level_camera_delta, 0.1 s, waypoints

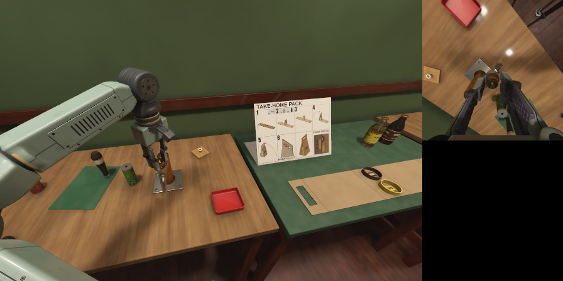R -170 367 385, 0 100 0, -56 0 -83, 31. Base. Camera 1363, 0 60 80, 100 0 0

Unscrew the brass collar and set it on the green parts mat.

R500500499500556500500 B500500500
